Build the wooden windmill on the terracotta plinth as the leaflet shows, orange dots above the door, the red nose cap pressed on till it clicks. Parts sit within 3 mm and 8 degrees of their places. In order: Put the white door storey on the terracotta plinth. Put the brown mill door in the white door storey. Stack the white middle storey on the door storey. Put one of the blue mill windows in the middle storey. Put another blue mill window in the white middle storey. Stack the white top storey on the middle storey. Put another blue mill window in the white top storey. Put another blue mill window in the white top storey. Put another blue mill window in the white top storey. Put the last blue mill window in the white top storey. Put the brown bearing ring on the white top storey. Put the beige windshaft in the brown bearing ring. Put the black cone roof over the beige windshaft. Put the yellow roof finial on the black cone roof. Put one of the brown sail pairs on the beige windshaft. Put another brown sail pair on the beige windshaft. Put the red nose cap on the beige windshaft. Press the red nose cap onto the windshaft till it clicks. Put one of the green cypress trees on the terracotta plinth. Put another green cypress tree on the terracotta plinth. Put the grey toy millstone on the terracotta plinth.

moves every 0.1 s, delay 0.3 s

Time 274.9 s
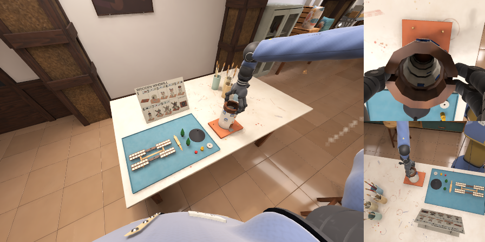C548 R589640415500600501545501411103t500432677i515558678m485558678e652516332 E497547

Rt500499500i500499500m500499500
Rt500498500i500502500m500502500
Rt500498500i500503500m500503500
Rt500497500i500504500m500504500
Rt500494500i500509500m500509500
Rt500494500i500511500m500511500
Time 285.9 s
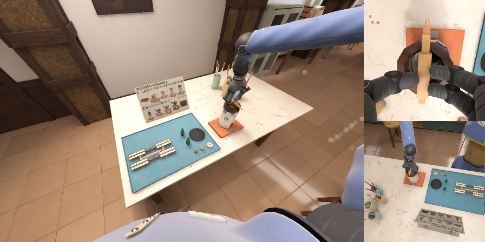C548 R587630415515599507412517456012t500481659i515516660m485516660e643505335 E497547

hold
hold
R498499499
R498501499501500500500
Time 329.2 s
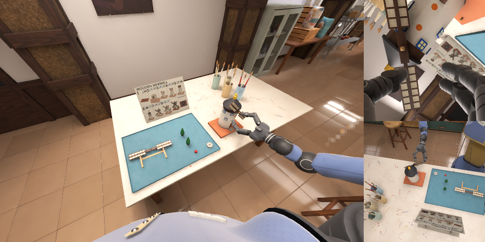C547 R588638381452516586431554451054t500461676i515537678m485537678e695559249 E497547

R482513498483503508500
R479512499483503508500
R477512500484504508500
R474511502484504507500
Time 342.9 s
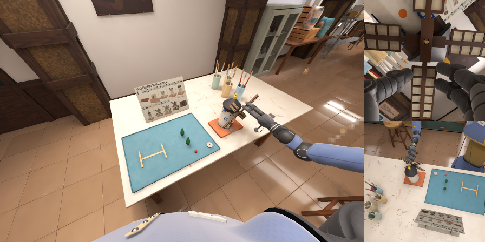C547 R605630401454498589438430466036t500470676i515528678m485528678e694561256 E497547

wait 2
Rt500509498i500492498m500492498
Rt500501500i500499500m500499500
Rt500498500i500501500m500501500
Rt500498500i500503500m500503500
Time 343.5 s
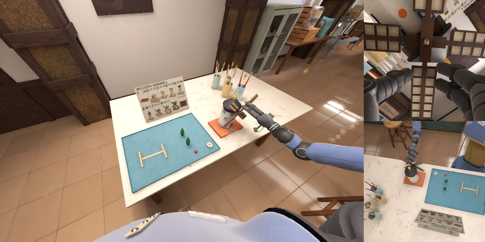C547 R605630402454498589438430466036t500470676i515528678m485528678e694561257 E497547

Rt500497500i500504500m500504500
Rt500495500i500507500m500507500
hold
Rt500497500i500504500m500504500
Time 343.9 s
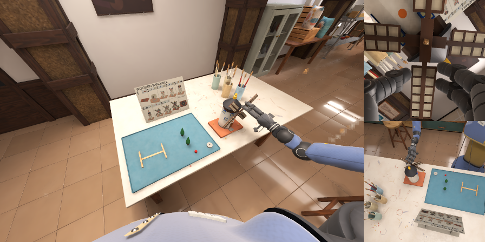C547 R605630402454498589438430466041t500467676i515530678m485530678e694561257 E497547

hold
hold
hold
hold
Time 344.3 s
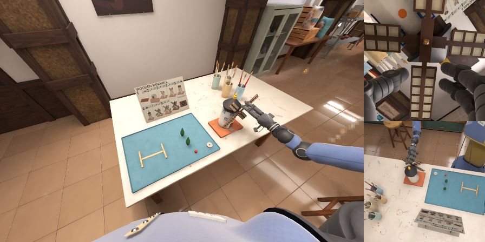C547 R605630402454498589438430466052t500462676i515537678m485537678e694561257 E497547

R505498488
R510499476t500504500i500495500m500496500
R506501470499497497500t500512500i500488500m500488500
R497504472498495493500i500488500m500488500
R489507474497492489500t500502500i500498500m500498500
R483509476496490487500t500508498i500493498m500493498e501493473
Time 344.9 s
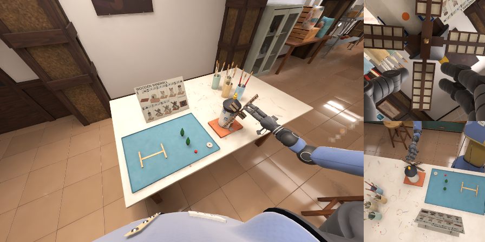C547 R608630397454498589437430466051t500463676i515536678m485536678e695560252 E497547

R479509478496489486500t500502499i500498499m500498499
R477509479496488485500t500509498i500492498m500492498
R476509480496487485500t500512496i500490497m500490497
R475509482496488485500t500499501i500500501m500500501
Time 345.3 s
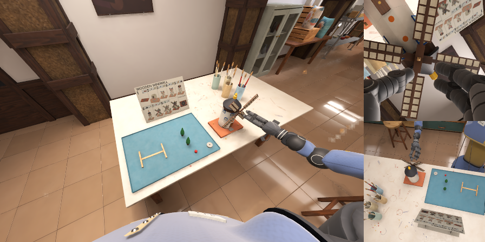C547 R603634385445510583431439461030t500474676i515526678m485526678e696555241 E497547

R473510484496488485500t500503500i500497500m500497500
R472510485496487486500t500492503i500505502m500505502
R471510487497487486500m500503501
R470510488497487486500i500504501
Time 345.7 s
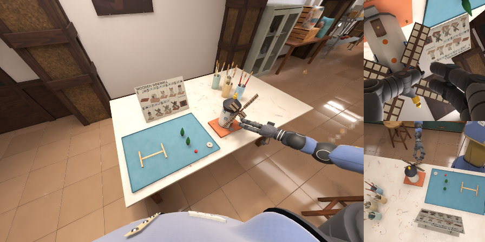C547 R592639376436528571426453452016t500481674i515519676m485520676e696554236 E497547

R468510488497487486500t500498501
R467510489497488485500
R466510491497488485500
R466509492497488486500e497505538
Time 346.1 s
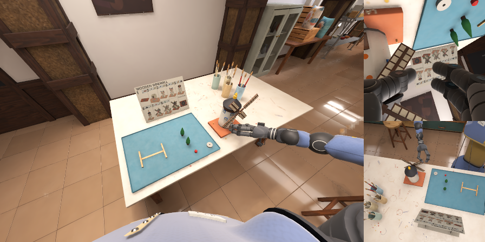C547 R579645371431544557428466439025t500475676i515523678m485523678e696554241 E497547

R467509493496488486500e495502543
R467508493495488486500
R468509493495488486500
R470508492495488486500
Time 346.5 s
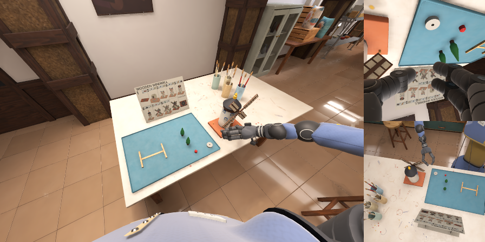C547 R565651366433560543434479428026t500475677i515523678m485523678e695557254 E497547

R472508493495488486500
R472508493495488485500
R472509493496488485500e474494563
R473509493496488485500e470491564
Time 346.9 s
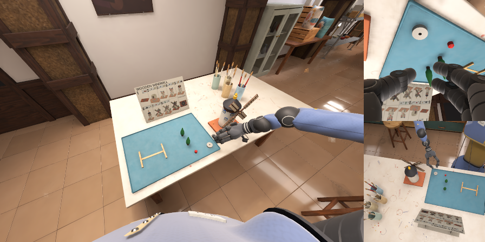C547 R552656363441575528444486418026t500475677i515523678m485523678e690558276 E497547

R475510493497488485500
R476510493498489485500
R476511493498489485500
R476512493498489484500
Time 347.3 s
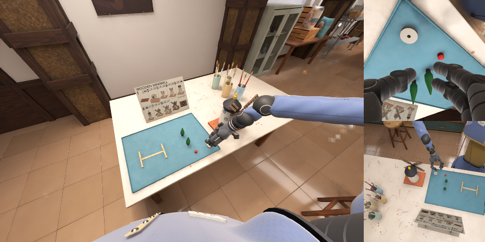C547 R542661359454588514458492410026t500475677i515523678m485523678e679556303 E497547

R477513493498489484500
R477514493499490484500
R478517493499490484500
R480519493498490485500e436496549
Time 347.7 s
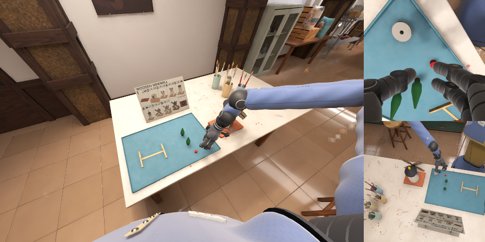C547 R533666356473596505473498404026t500475677i515523678m485523678e661553329 E497547

R484519494498492488500
R488517496499495492500
R494511496499498496500
R498503498500499498500
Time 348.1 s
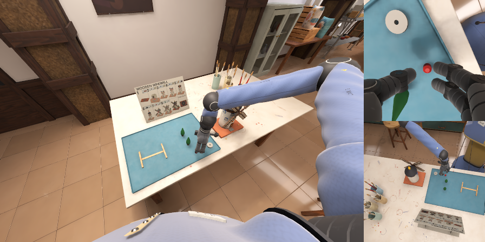C548 R526675354494600501488500401026t500475677i515523678m485523678e635552352 E497547

hold
hold
R497507500
R497515501
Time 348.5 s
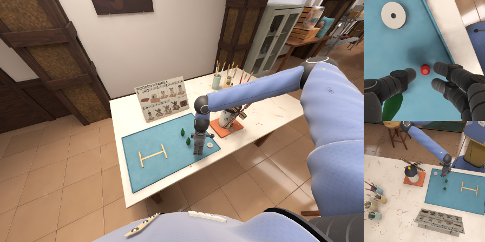C548 R524679353500600500491500400026t500475677i515523678m485523678e624553359 E497547

R498517500
R499513499500501501500
R499507499
R499501499500500500500
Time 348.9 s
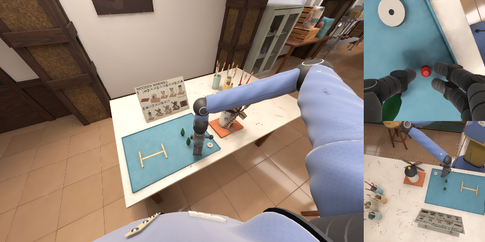C547 R524682353500600500491500400026t500475677i515523678m485523678e623556360 E497547

hold
Rt500504500i500497500m500497500
Rt500505500i500496500m500496500
Rt500505500i500496500m500496500
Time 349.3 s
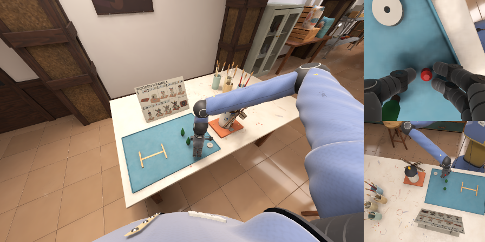C548 R523686354500600500491500400026t500475677i515523678m485523678e623559359 E497547

Rt500505500i500496500m500496500
Rt500505500i500496500m500496500
Rt500505500i500496500m500496500
Rt500505500i500496500m500496500
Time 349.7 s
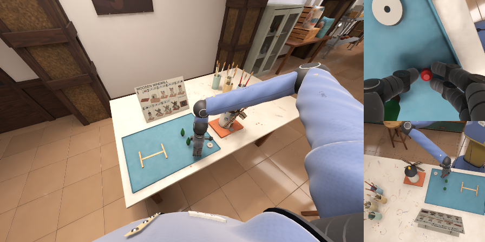C548 R523686353500600500491500400018t500479677i515520678m485520678e623559359 E497547

Rt500501500i500495500m500495500
Rt500503498i500498499m500498499
Rt500509496i500495498m500494498
Rt500515493i500492496m500491496
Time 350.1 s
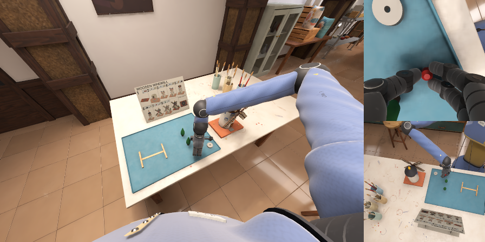C548 R523686354500600500491500400010t500484677i515517678m485517678e623559359 E497547

Ri500491496m500490496
Rt500513494i500490496m500489495
Rt500512495
R499499499m500488495
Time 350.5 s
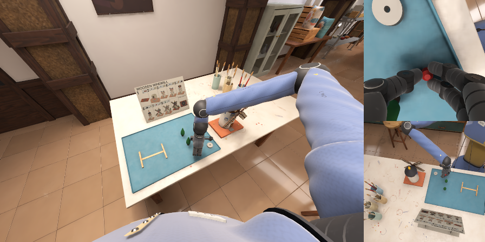C548 R523686353500600500491500400007t500486676i515515678m485516678e623559359 E497547

Ri500492497
hold
R499497499
R499486499
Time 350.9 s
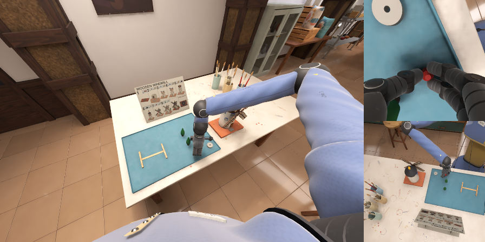C548 R523686353500600500491500400005t500487675i515513677m485516678e623559359 E497547

R501474500501500501500i500495498e511483495
R510468503502503506500e536480480
R520468506503505510500e558484464
R525474506504505512500e565489455
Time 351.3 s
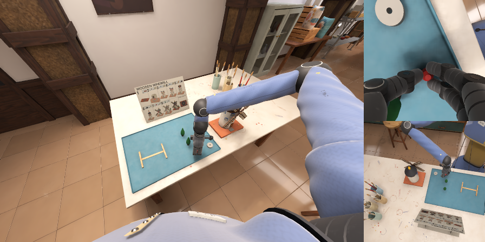C548 R523683353499600500491500400004t500487675i515512676m485516678e623557359 E497547

R524480507504506513500e562493451
R524485507504506513500
R524486506504506513500
R525486506504506513500
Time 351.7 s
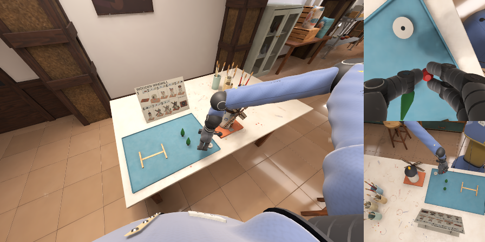C548 R530672356487599504485503401005t500487675i515512676m485516678e643550347 E497547

R526489505504506513500
R527489506505506514500
R528490505506507514500
R530490504507508514500
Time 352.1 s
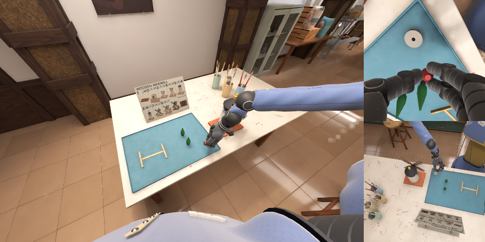C547 R542665360468594513474504404005t500487675i515512676m485516678e666551323 E497547

R530490503508508513500
R531491502509508513500
R532492501510509514500
R532492501511510513500
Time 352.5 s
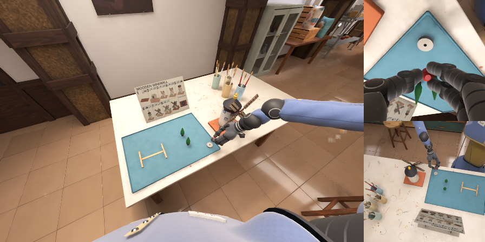C547 R552661363453585523464506407005t500487675i515512676m485516678e684555293 E497547

R532492500511510513500
R531491500511510513500
R532491501510510513500
R532491501510510513500
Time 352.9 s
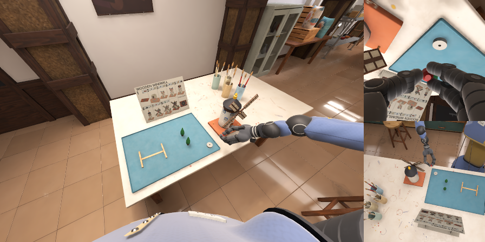C547 R567656365442569544449511415005t500487675i515512676m485516678e693557263 E497547

R531490502510510513500
R529489503510511513500e500498472
R528488506510511513500e499500481
R527489508510511513500e500500492
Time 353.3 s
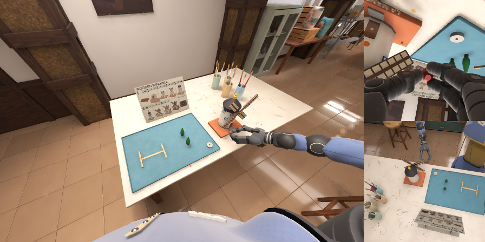C547 R581652367439550561435511425005t500487675i515512676m485516678e696555242 E497547

R525488511511510513500e499502504
R522490514511510513500e500506513
R519489517511510512500e500508524
R516489522511510511500
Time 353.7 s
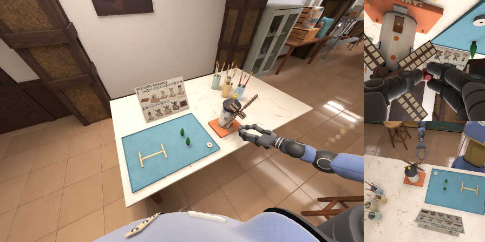C547 R593647370442532575423508436005t500487675i515513676m485516678e696554233 E497547

R510491525510509510500i500495499m500487495
R501493526508506507500
R496496521505504505500
R495498511
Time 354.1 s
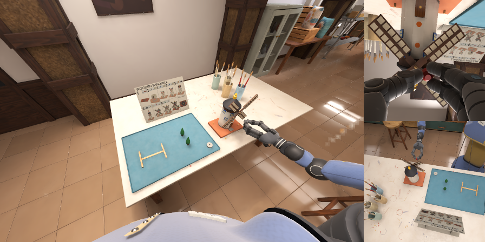C547 R603641379450508586413502450005t500487675i515513676m485516678e696557241 E497547

hold
hold
hold
hold
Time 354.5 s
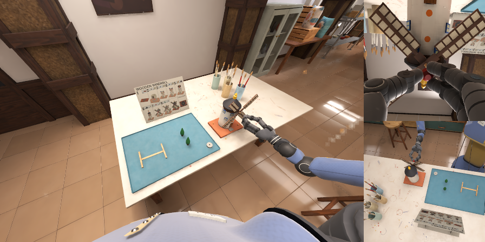C547 R603640386454500589411500454005t500487675i515513677m485515678e695561252 E497547

hold
R499499500
hold
hold
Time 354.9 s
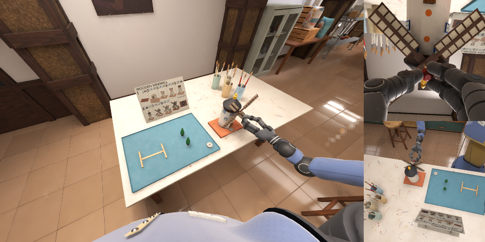C547 R603640386454500589411500454005t500487675i515513677m485515678e695561253 E497547

R497498505500497499500
R495498511500494499500
R494499513500495500500
R495499512500497500500
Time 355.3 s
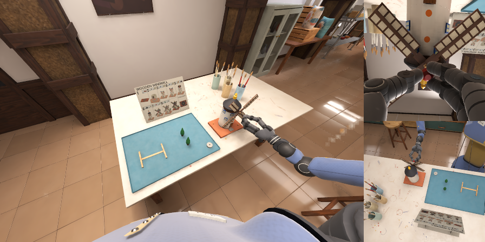C547 R603640387454500589411500454005t500487675i515513677m485515678e695561254 E497547

R496498507
hold
hold
hold
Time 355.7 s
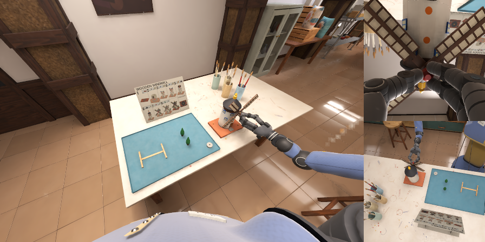C547 R601640392448500586414500448005t500487675i515513677m485515678e694562257 E497547

hold
hold
R499498498
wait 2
Rt500511496m500486494
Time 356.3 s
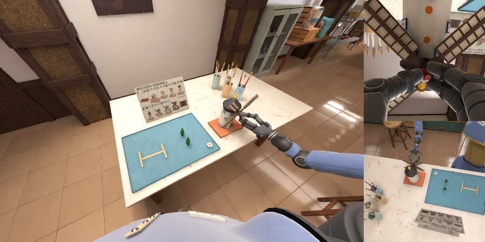C547 R601640392448500586414500448005t500487675i515513677m485515678e694562258 E497547

hold
R499499500
R498498501
R497498502
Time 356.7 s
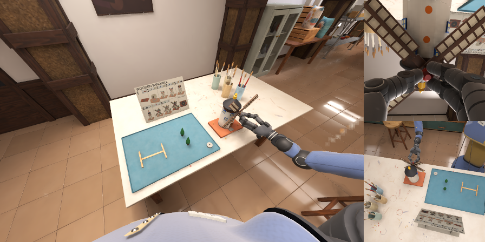C547 R601640392448500586414500448005t500487676i515513677m485515678e694562257 E497547

R497498502
R498499502
R498499502
R497498502
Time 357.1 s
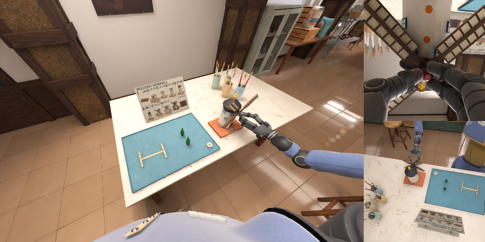C547 R600640393448500586414500448005t500487676i515513677m485515677e694562258 E497547

R497498502
R498498501
hold
hold
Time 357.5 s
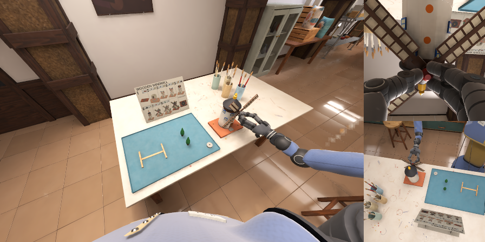C547 R600640394448500586414500448005t500487676i515513677m485515677e694562259 E497547

Rt500506498i500498499m500493497
Rt500501500i500499500m500499500
Rt500498500i500502500m500502500
Rt500497500i500503500m500503500
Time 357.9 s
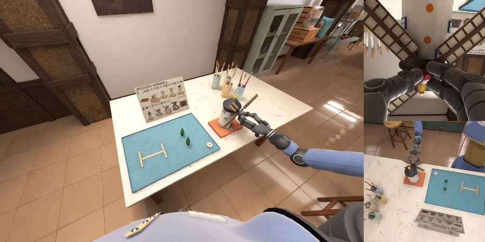C547 R600640395448500586414500448005t500487676i515513677m485515677e694562260 E497547

Rt500497500i500504500m500503500
hold
Ri500502500
Rm500499500
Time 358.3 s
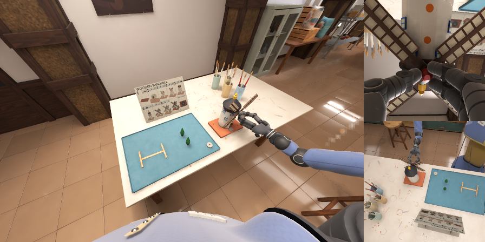C547 R600640395448500586414500448011t500483676i515515677m485519678e694562260 E497547

R500498498t500494500i500506500m500504500
R502498495t500493500
R503499493t500492500i500507501m500506500
R503499492t500495500i500505501
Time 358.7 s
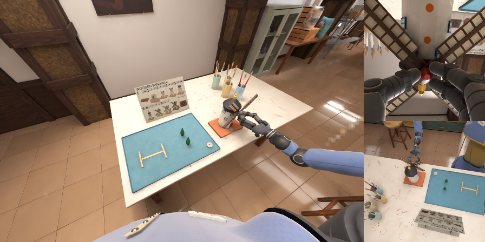C547 R600640395448500586414500448013t500482677i515517677m485519678e694562260 E497547

R502498494t500497500
hold
R499498499
hold
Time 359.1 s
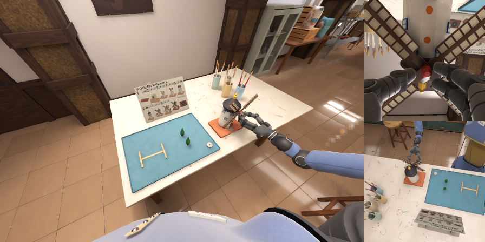C547 R601640392448500586414500448028t500474677i515524678m485525678e694562258 E497547

hold
Rt500491500i500509500m500509500
Rt500483500i500517500m500517500
Rt500476500i500524500m500524500
Rt500473500i500527500m500527500
Rt500472500i500528500m500528500
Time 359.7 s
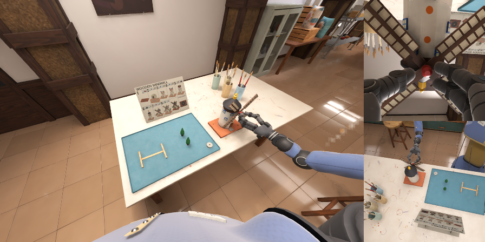C547 R601640392448500586414500448032t500472677i515526678m485526678e694562257 E497547

Rt500471500i500527500m500529500
Rt500472499i500526499m500529499
Rt500475499i500521500m500521500
Rt500486500
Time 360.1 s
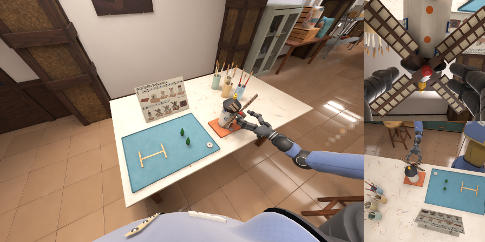C547 R601640392448500586414500448092t500442677i515556679m485556679e694562257 E497547

Rt500495501i500508500m500508500
R500499499500499500500t500497500i500506500m500505500
R504498501500495500500
R508498505499491499500
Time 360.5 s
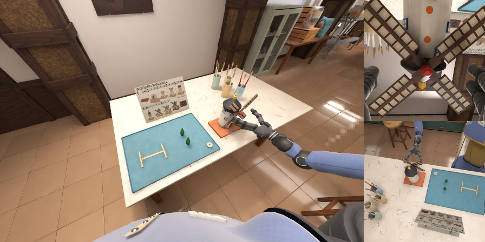C547 R601640392448500586414500448149t500412677i515582679m485584678e694562257 E497547

R511498508499487499500
R512498511499483499500t500501500
R511498513499482499500t500501500
R509497513498482499500
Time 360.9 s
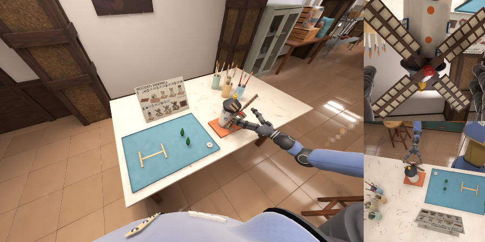C547 R603640393442501582418500442152t500407677i515590678m485590678e694561256 E497547

R506498513498481499500
R505497513499481499500
R504497514499482499500
R503498514499482499500
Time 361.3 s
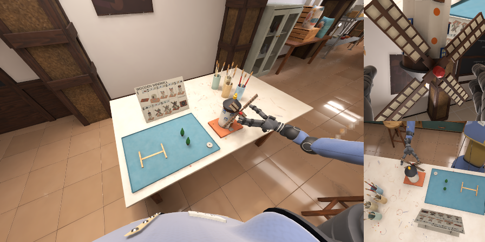C547 R607640398423503564436500423152t500408677i515590679m485590678e694561260 E497547

R502498514499481499500
R501498514499481499500
R500498513499482499500
R498497513499482499500
